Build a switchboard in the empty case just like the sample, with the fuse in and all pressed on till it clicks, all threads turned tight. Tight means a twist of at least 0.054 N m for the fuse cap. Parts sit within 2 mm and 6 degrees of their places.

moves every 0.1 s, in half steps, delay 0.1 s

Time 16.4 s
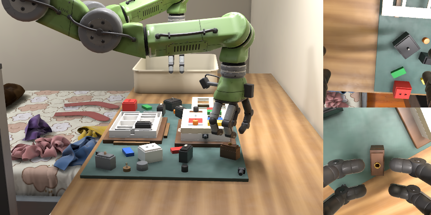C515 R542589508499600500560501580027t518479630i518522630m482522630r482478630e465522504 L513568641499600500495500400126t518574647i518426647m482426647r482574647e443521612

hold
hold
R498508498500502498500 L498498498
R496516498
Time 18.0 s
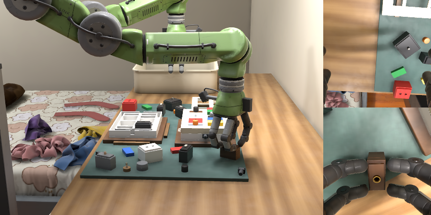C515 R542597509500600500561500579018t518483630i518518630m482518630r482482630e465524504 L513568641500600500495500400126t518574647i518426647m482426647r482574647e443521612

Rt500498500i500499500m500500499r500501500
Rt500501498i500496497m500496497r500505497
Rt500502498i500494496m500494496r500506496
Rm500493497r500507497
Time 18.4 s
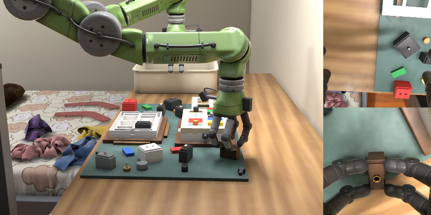C515 R542597509500600500561500579016t518483630i518515630m482516630r482484631e465524504 L513568641500600500495500400126t518574647i518426647m482426647r482574647e443521612

Rt500503498i500493496r500508496
R498494498t500504498i500492496m500492496r500509496
R498490498m500491496
R498480498t500505497i500491495m500490495r500510494
R496470500i500490495m500489495r500511494
R496440500t500506497i500489494m500489494r500512493
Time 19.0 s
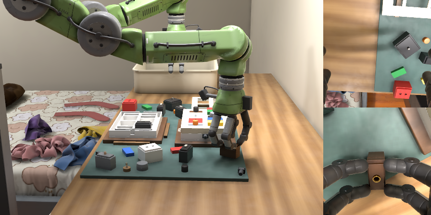C515 R542595509500600500561500580016t518483630i518515630m482516630r482484631e465524504 L513568641499600500495500400126t518574647i518426647m482426647r482574647e443521612

R491416505500498500500i500488494m500488494r500513493
R475414525500494500500
R453434550500488502500
R435464568498484502500
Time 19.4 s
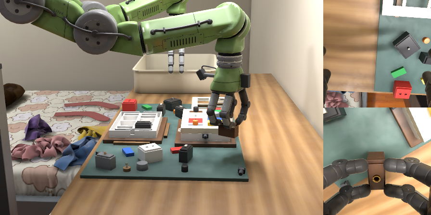C515 R540581511501600500559499581016t518483630i518515630m482516630r482484631e462523505 L513568641499600500495500400126t518574647i518426647m482426647r482574647e443521612

R426486577500482502500
R423498581500482502500
R425500581500482502500
R425500581500482502500
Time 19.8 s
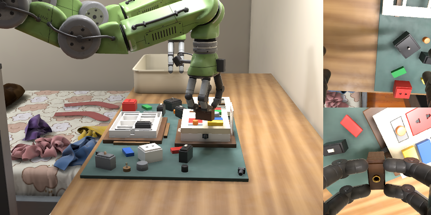C515 R526576526501600500549499587016t518483630i518515630m482516630r482484631e451527510 L513568641499600500495500400126t518574647i518426647m482426647r482574647e443521612

R423500581500482502500
R423500581500482502500
R422500579500480502500e458502517 Le502502500
R424498579502480502500
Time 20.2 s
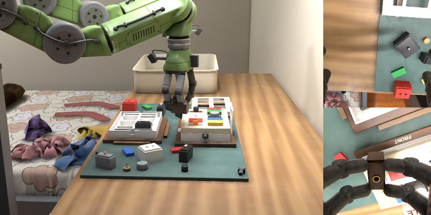C515 R510576543501600500538500593016t518483630i518515630m482515630r482484631e440530514 L513568641499600500495500400126t518574647i518426647m482426647r482574647e443521612

R424498579502482502500
R424500579500482502500
R424498579500482500500
R424500579502482500500
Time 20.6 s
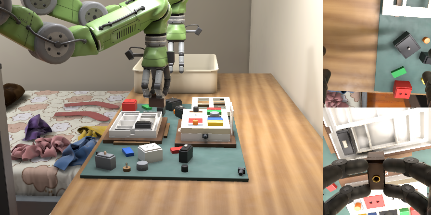C515 R495576559500600500524500597016t518483630i518515630m482515630r482484631e432531517 L513568641499600500495500400126t518574647i518426647m482426647r482574647e443522612

R426500577502482502500
R435506566502484502500
R450516552502488502500
R469530530502492502500
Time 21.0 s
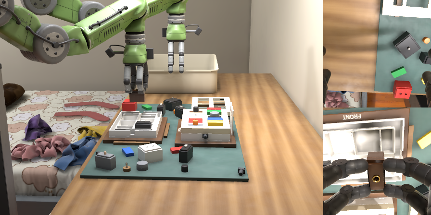C515 R480577575501600500512500599016t518483630i518515630m482515630r482484631e428532521 L513568641499600500495500400126t518574647i518426647m482426647r482574647e443522612

R487540512t500507496i500490494
R494540503
R498532500
R498518498
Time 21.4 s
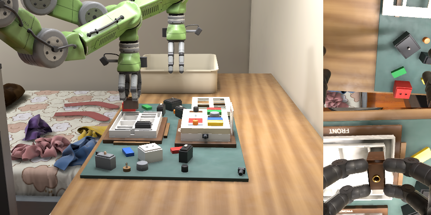C515 R476584580500600500509500600016t518483630i518515630m482515630r482484631e427534522 L513568641500600500495500400126t518574647i518426647m482426647r482574647e443522612

hold
hold
R498502498500502498500
R498506498500504498500
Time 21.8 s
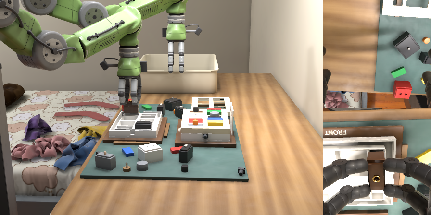C515 R476587580500600500509500600016t518483630i518515630m482516630r482484631e426535521 L513568641500600500495500400126t518574647i518426647m482426647r482574647e443522612

R498508498500504500500
R500508498
R500512498
R498514498
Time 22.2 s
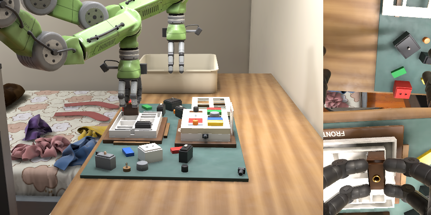C515 R476589580500600500511500599016t518483630i518515630m482516631r482484631e426536521 L513568641500600500495500400126t518574647i518426647m482426647r482574647e443522612

R498516498
R498516498
R498512498
hold
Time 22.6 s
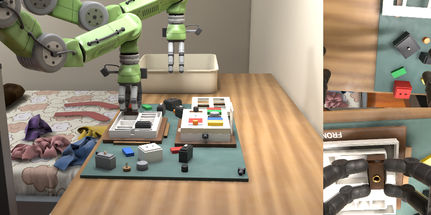C515 R476593580500600500511500599016t518483630i518515630m482516631r482484631e426537521 L513568641500600500495500400126t518574647i518426647m482426647r482574647e443522612

R498498498
hold
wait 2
Rt500504498i500494498m500494497r500507497
Rt500500501i500499500m500499500r500501500
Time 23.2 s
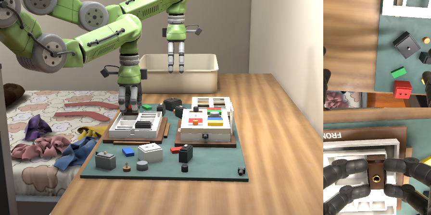C515 R476593580500600500511500599016t518483630i518515630m482516631r482484631e426537521 L513568641500600500495500400126t518574647i518426647m482426647r482574647e443522612

Rt500499500i500501500m500501500r500499500
Rt500498500i500502500m500502500r500498500
Rt500497500i500503500m500503500r500497500
Rt500498500i500503500m500503500
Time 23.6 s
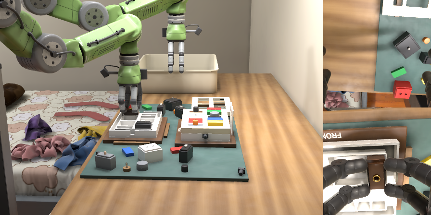C515 R476593580500600500511500599018t518482630i518516631m482517631r482482631e426537521 L513568641500600500495500400126t518574647i518426647m482426647r482574647e443522612

hold
hold
Rt500501500i500501500
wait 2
R500482496t500495500i500505500m500505500r500495499
R500468486500498500500t500489501i500511500m500511500r500490499
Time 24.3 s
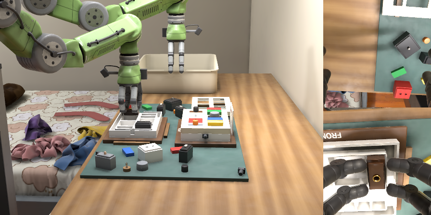C515 R476593580500600500511500599022t518481630i518519631m482519631r482481631e426537521 L513568641500600500495500400126t518574647i518426647m482426647r482574647e443522612

R508472451500488500500t500488500i500512500m500512500r500489500
R516488414500480500500
R522496391500476500500
R523498383500474500500r500498500
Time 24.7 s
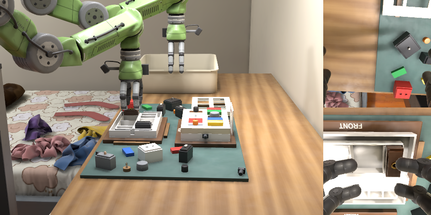C515 R478588571500600501503499600045t518469631i518530631m482530631r482470631e424537516 L513568641500600500495500400126t518574647i518426647m482426647r482574647e443522612

R523500383498474500500
R523500385498474498500
R523500385498474498500
R523500385498474500500
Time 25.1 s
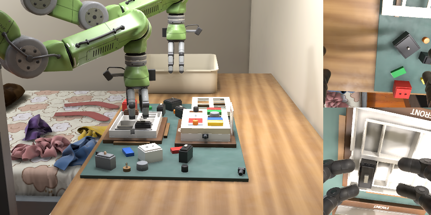C515 R483588547500600501485499599048t518468630i518532631m482532631r482469631e418537506 L513568641499600500495500400126t518574647i518426647m482426647r482574647e443522612

R523500385498474500500
R523502383498474498500
R523502385496474498500
R522502395496476500500
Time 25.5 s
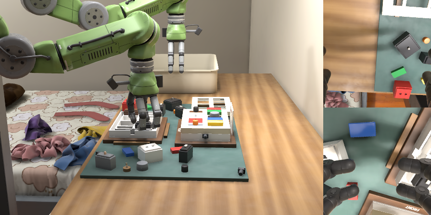C515 R489588523500600502467498594048t518468630i518532631m482532631r482468631e415536502 L513568641500600500495500400126t518574647i518426647m482426647r482574647e443522612

R514512428498484500500
R506524463
R501520488498498498500
hold
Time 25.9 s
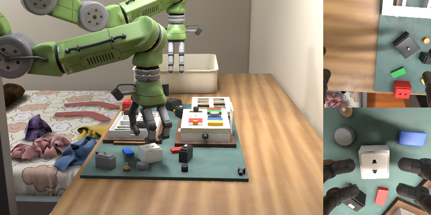C515 R492591508500600501456499590048t518468630i518532631m482532631r482468631e415536501 L513568641500600500495500400126t518574647i518426647m482426647r482574647e443522612

Re502486502
hold
hold
R498512498
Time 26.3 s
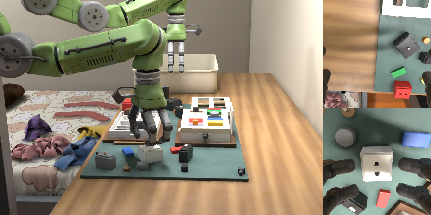C515 R492591507500600500455500589048t518468630i518532631m482532631r482468631e415535501 L513568641500600500495500400126t518574647i518426647m482426647r482574647e443522612

R500522498498498502500
R498526498
R500520498500500500500
R498514498
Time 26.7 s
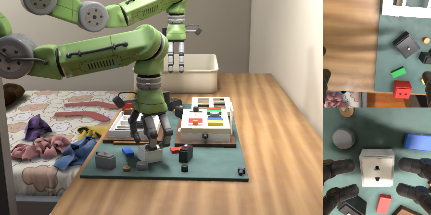C515 R492595507499600500455500589048t518468630i518532631m482532631r482468631e416536501 L513568641500600500495500400126t518574647i518426647m482426647r482574647e443522612

hold
hold
hold
Rt500505500i500495500m500495500r500506500
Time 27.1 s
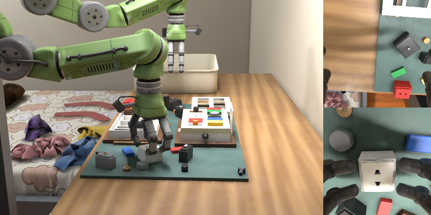C515 R492597507499600500455500589048t518468630i518532631m482532631r482468631e416537501 L513568641500600500495500400126t518574647i518426647m482426647r482574647e443522612

Rt500511500i500489500m500489500r500511500
Rt500502500i500496499m500496499r500504499
Rt500502499i500495498m500494498r500506498
Ri500495497
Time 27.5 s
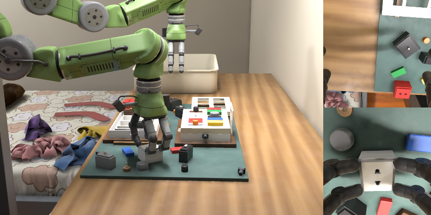C515 R492597507499600500455500589038t518473631i518527631m482527631r482473631e416536501 L513568641500600500495500400126t518574647i518426647m482426647r482574647e443522612

hold
Rt500503499i500494498m500494498r500506498
Rt500504498r500507497
R498498500i500493497m500493497r500508497
R498494500t500505498i500492497m500492497r500509497
R498486498i500491496m500491496r500510496
R500476498t500506498i500490496m500490496
R498454504500498500500t500507497i500489495m500489495r500511495
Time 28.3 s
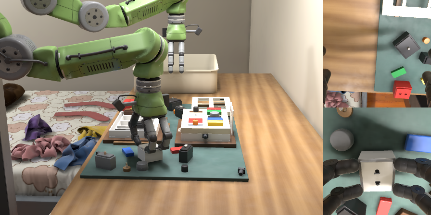C515 R492596507499600500455500589038t518473631i518527630m482527631r482473630e415536501 L513568641499600500495500400126t518574647i518426647m482426647r482574647e443522612

R496426515500492500500i500488495m500488495r500512495
R490424533500484500500
R483450560500472500500
R477480577500464500500
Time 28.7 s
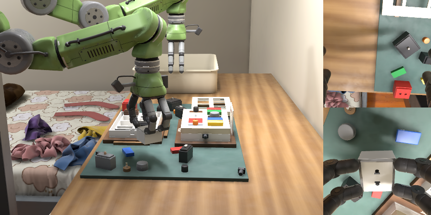C515 R491583510500600500450500587038t518473631i518527630m482527630r482473630e416533502 L513568641499600500495500400126t518574647i518426647m482426647r482574647e443522612

R475494583500462500500
R477498583500462500500
R477498583502460502500
R475498581502460502500
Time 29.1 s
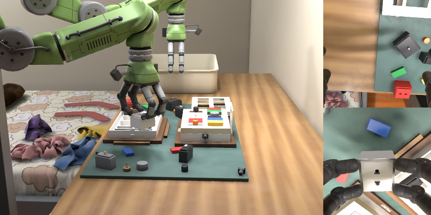C515 R487581527500600499429501570038t518473631i518527630m482527630r482473630e415532503 L513568641499600500495500400126t518574647i518426647m482426647r482574647e444522612

R475498581502462500500
R475500583502462500500
R475498583502460500500
R477498581502460500500
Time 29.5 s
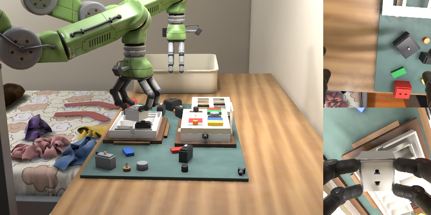C515 R482581545500600499412501548038t518473631i518527630m482527630r482473630e417531506 L513568641499600500495500400126t518574647i518426647m482426647r482574647e444522612

R477498581502462500500
R477500579502464500500
R478500573502466500500
R484506554502474502500
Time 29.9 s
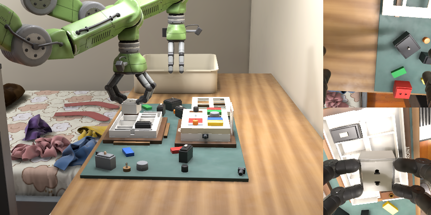C515 R477581562500600499402501521038t518473631i518527630m482527630r482473630e420531511 L513568641499600500495500400126t518574647i518426647m482426647r482574647e443522612

R491518529502486502500
R495520509502494500500
R498510500
hold
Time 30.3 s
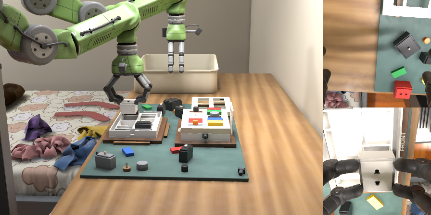C515 R475584570500600499400500509038t518473631i518527630m482527630r482473630e422531515 L513568641500600500495500400126t518574647i518426647m482426647r482574647e443522612

hold
hold
R498506496
R498512496
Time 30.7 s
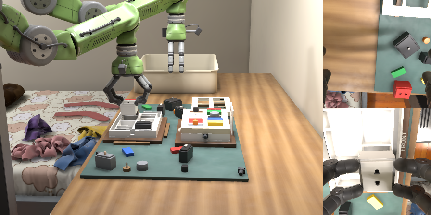C515 R475584570500600500400500508038t518473631i518527630m482527630r482473630e422532515 L513568641500600500495500400126t518574647i518426647m482426647r482574647e443522612

R500516496
R500514496502502500500
R498512498
R498510500
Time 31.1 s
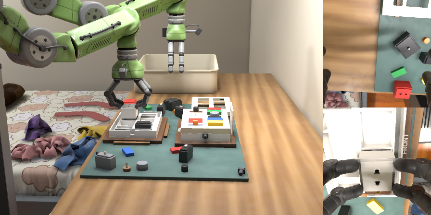C515 R475587570500600500400500509038t518473631i518527630m482527630r482473630e422533514 L513568641500600500495500400126t518574647i518426647m482426647r482574647e443522612

R498512500
R498514498
R498516498
R498516498
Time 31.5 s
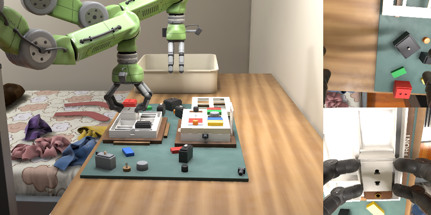C515 R475590570500600500400500509038t518473631i518527630m482527630r482473630e422534514 L513568641500600500495500400126t518574647i518426647m482426647r482574647e443522612

R498510498
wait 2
Rt500506497i500491496m500490496r500510496
Rt500502499i500497499m500497499r500504499
Rt500499500i500501500m500501500r500499500
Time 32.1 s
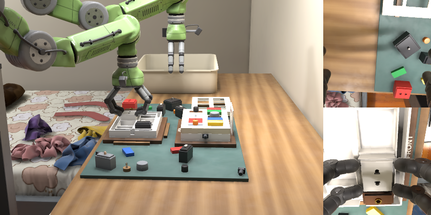C515 R475593570500600500400500509038t518473631i518527630m482527630r482473630e422534514 L513568641500600500495500400126t518574647i518426647m482426647r482574647e443522612

Rt500498500
Rt500497500i500502500m500503500r500497500
Ri500503500r500497500
hold
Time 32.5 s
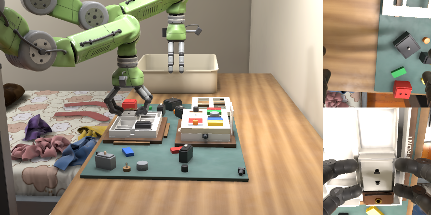C515 R475593570500600501400500509042t518470631i518528630m482529631r482472631e422534514 L513568641500600500495500400126t518574647i518426647m482426647r482574647e443522612

hold
Rr500499500
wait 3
R498484498
R501470494
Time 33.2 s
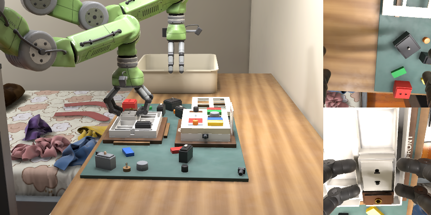C515 R475592570500600500400500509044t518469631i518530630m482530631r482470631e422534514 L513568641500600500495500400126t518574647i518426647m482426647r482574647e443522612

R519464470
R538470441500504500500
R553482421500506500500
R561494413498506500500
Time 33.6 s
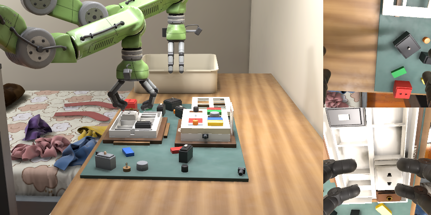C515 R481586562500600501401500511044t518469631i518530630m482530631r482470631e422533512 L513568641500600500495500400126t518574647i518426647m482426647r482574647e443522612

R562498410498506500500
R564498410498506498500
R562500410498506498500
R562500410498508498500
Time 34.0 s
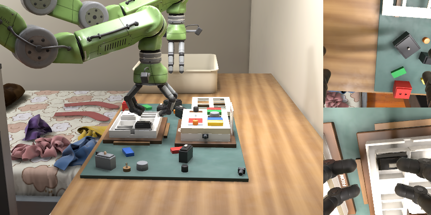C515 R494586543500600501401500515044t518469631i518530630m482530631r482470631e425532509 L513568641500600500495500400126t518574647i518426647m482426647r482574647e443522612

R562500408500508500500
R562498408500506498500
R562498408498506498500
R564498408498506498500
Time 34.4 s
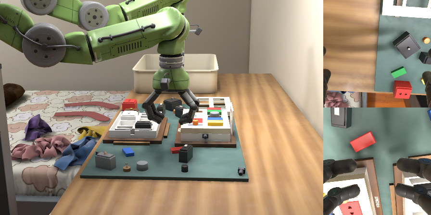C515 R508586525500600501402500520044t518469631i518530630m482530631r482470631e432530507 L513568641500600500495500400126t518574647i518426647m482426647r482574647e443522612

R564498410498506498500
R562498410498506498500
R562498410498506498500
R562498410500506498500
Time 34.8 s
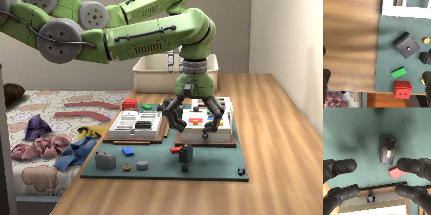C515 R521586506500600500403499525044t518469631i518530630m482530631r482470631e443528503 L513568641500600500495500400126t518574647i518426647m482426647r482574647e443522612

R562498410500506498500
R562498408498508498500
R563500412498508498500
R557506419500506498500
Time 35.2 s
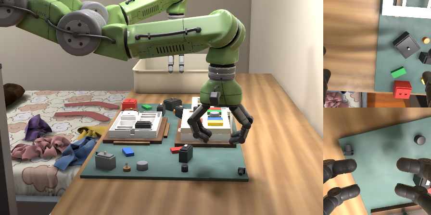C515 R535586487499600500404499529045t518469631i518530630m482530631r482470631e456523496 L513568641500600500495500400126t518574647i518426647m482426647r482574647e443522612

R540526443500504498500e551466472 Le502502500
R521546469
R507550489
R502540500
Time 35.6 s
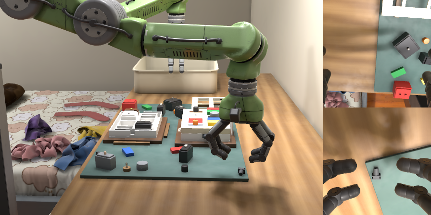C515 R543593477499600501405499532045t518469631i518530630m482530631r482470631e468516490 L513568641500600500495500400126t518574647i518426647m482426647r482574647e443522612

R498522502
R498508502
hold
hold
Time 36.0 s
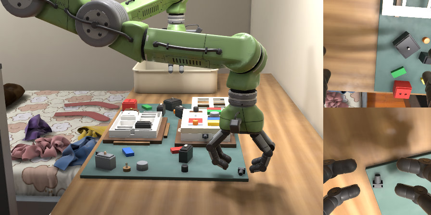C515 R543597477500600500405500532045t518469631i518530630m482530631r482470631e469517490 L513568641500600500495500400126t518574647i518426647m482426647r482574647e443522612

hold
hold
hold
R496496502
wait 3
R498506498500502500500t500507500i500495500m500494500r500506500
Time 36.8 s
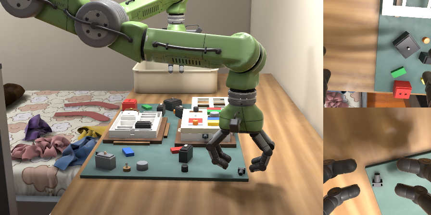C515 R543597477500600500405500532045t518469631i518530630m482530631r482470631e468517490 L513568641500600500495500400126t518574647i518426647m482426647r482574647e443522612

R496514496498504500500t500512500i500489500m500489500r500511500
R496522496t500512500i500488500m500488500r500512500
R498526498t500498500i500499500m500499500r500501500
R496522500t500499499i500497498m500496498r500504498
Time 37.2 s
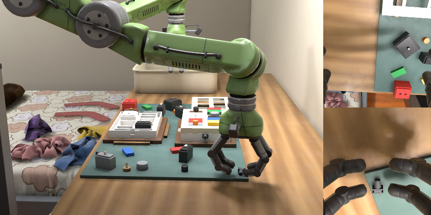C515 R543601476500600499406500533023t518481631i518520631m482520631r482480631e469518490 L513568641500600500495500400126t518574647i518426647m482426647r482574647e443522612

R498514500t500498500i500496500m500497500r500504500
Rt500503500i500495500
Rt500505501
R496498500t500502500m500499500r500501500
